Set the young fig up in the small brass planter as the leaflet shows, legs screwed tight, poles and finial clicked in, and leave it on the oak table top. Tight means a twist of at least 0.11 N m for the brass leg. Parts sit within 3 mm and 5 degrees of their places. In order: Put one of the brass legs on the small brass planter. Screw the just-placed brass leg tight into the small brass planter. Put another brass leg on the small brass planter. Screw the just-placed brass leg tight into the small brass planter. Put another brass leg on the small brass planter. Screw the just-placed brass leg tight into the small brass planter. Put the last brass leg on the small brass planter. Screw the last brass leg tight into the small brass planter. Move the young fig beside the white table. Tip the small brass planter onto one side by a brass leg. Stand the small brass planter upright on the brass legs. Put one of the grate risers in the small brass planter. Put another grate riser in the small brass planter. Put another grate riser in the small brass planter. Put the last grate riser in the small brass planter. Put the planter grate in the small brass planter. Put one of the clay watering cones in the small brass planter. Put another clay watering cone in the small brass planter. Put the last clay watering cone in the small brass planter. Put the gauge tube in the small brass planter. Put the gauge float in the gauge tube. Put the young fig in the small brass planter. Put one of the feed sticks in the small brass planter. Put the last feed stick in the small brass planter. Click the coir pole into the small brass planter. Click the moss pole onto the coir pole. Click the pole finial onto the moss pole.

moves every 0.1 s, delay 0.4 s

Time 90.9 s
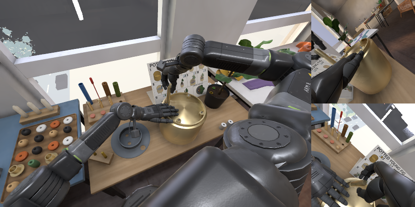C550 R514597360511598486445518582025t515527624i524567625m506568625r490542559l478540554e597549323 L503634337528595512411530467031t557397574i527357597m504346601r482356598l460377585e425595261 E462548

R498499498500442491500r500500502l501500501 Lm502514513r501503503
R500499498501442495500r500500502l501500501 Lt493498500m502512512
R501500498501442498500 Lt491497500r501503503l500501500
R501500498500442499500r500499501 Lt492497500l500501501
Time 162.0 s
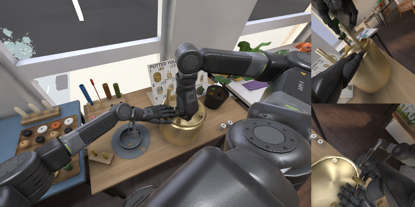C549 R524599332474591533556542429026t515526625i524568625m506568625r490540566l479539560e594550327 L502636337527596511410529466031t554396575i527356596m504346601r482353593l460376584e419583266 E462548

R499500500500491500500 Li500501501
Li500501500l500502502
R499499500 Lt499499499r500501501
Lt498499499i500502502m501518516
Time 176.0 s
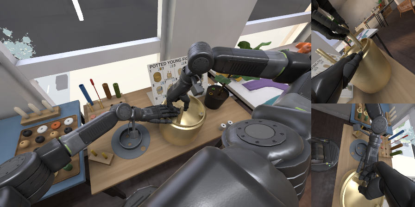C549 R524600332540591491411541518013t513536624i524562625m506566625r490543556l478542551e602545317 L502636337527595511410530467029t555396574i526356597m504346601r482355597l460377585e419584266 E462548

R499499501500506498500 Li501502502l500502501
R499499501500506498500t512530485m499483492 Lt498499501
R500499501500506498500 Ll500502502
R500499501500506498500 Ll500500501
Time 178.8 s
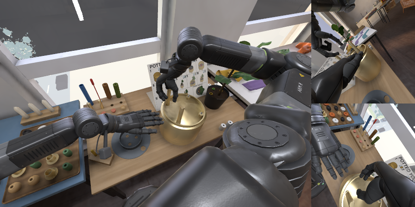C549 R506593344520594472432534565032t514523624i524571625m507570625r490540562l478540557e589554330 L481616307521597512412524460028t556396574i527356597m504351607r482355597l460377585e387568247 E462548

R443517524505523507500r500500502 L498497469
R442519523506524507500l500499501e448519512 L500499485
R442520523506524506500e445516509
R441521521506524506500
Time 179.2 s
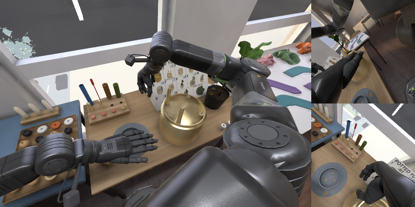C549 R482599356501596471455526585032t514523624i524571625m507570625r490540565l479540559e569565341 L476612283522597510409524465029t556396574i527357597m504347602r482355597l460377585e377565231 E462548

R441522519507524506500 L500500499
R441524518508524506500
R442525517508524505500
R443528517508524504500 L500499498
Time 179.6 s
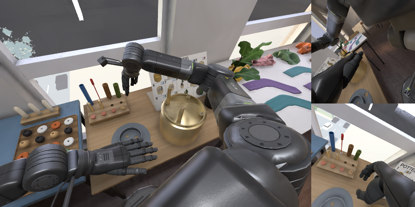C549 R460606365486597478480519596032t515523624i524571625m507570625r490540566l478539560e552571344 L476612280522597509409524466029t556396574i527357597m504347602r482355597l460377585e376565229 E462548

R445530517508522504500
R451532516507519503500
R460533513506515502500
R475530509505509501500
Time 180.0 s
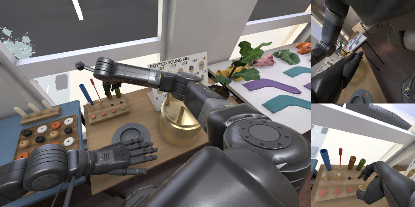C549 R435616374474596494513510599032t515523624i524571625m507570625r490540566l478539560e526578342 L476612280522597509409524466029t556396574i527357597m504347602r482355597l460377585e376565229 E462548

R490525504e480501485
R500515502
R502506501
R502501500
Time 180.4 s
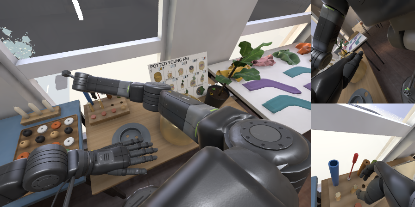C549 R415631381471595509538502593032t515523624i524571625m507570625r490540566l478539560e495580329 L476612279523597509409524466029t556396574i527357597m504347602r482355597l460377585e377565229 E462548

hold
hold
hold
hold
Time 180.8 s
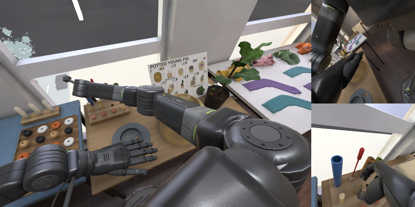C549 R414636381471595511538501593032t515523624i524571625m507570625r490540566l478539560e493581327 L476612279523597509409524466029t556396574i527357597m504347602r482355597l460377585e376565229 E462548

R503498499 L502500500
L503500500
hold
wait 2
R501505498t500502500i500497500m500497500
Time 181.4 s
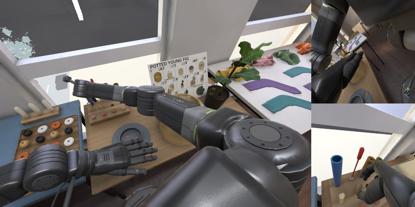C549 R415636381471595511538501593032t515523624i524571625m507570625r490540566l478539560e495581328 L476613280523597509409524466029t556396574i527357597m504347602r482355597l460377585e377566230 E462548

R501512498500500501500t500508500i500492500m500491500
R501516498t500510500i500489500m500489500
R501515498500500501500t500509500i500496500m500495500
R501509498t500502500i500495500m500496500
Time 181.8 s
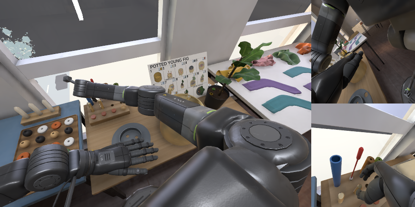C549 R415636381471595511538501593032t515523624i524571625m507570625r490540566l478539560e494581328 L476613280523597509409524466029t556396574i527357597m504347602r482355597l460377585e377566230 E462548

Rt501502499i499498499m499497499
R501499499t501509497i498494498m499493497r500500497l501500498
Rt502518494i498492497m499492496
Rt502520493i499491497m500491496r500500497l501501497
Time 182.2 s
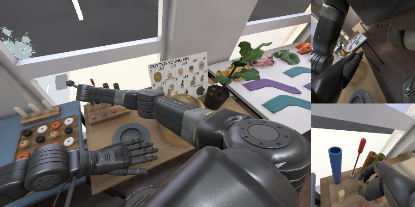C549 R415643381470595510538502592013t515532624i524562625m507560625r490540566l478539560e494584326 L476613280523597509409524466029t556396574i527357597m504347602r482355597l460377585e377566230 E462548

R500497499t502521492i499490497m500490495r500500497
R500490500m500489495r500500497l501500497
R501481500500499501500t502519493m499489495r500500497l500500498
R503470499500493501500i498491497r500500497l500500498
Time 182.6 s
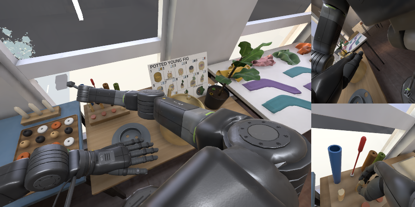C549 R415643381470595511538502593010t515533623i523559625m506559625r490540563l479539558e494584326 L476613280523597509409524466029t556396574i527357597m504347602r482355597l460377585e377566230 E462548

R507465498500485500500t502517494i498492497m499489495r500501497l500500498
R516461495500473500500l500501498e548492530
R526461491499464500500t502518493i498491497r500501498l500501498e564490533
R536461488499457500500t503520492i498490496m499488494e573487530
